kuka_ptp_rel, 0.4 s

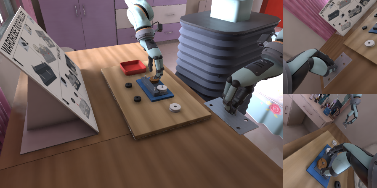R joints 93 24 -112 84 98 -16 3, 451 71 65, 0 0 -100, 20 98 0, 43, tips 12 12 104, 20 67 105, 6 67 105. L joints 26 86 -41 107 67 -34 39, 485 394 129, 10 -2 -99, -97 22 -10, 0, tips 13 -35 103, 20 -44 105, 5 -44 105. Torso joints 253. Base. Camera 838 569 392, -46 -69 -55, -83 56 0

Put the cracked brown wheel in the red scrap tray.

R: PTP_REL {A1 -3.31, A2 -1.61, A3 0.41, A4 -3.23, A5 -0.32, A6 0.26, A7 -2.34}
R: GRIP(43.2)
